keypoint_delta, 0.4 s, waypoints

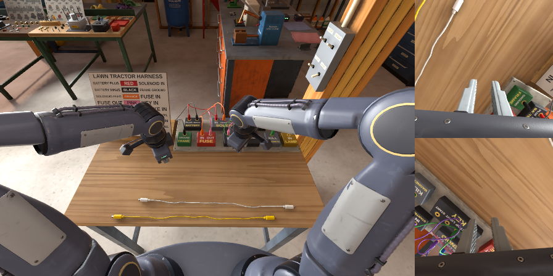R 129 536 426, 11 97 23, -67 25 -70, 22. L -154 536 380, 0 98 18, -46 -17 87, 22. Base. Head 0 49. Camera 692, 0 75 66, 100 0 0

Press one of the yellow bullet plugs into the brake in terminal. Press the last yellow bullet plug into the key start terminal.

R509525411527502472552496455 L465525434455499476435495467 B500500500 E499500
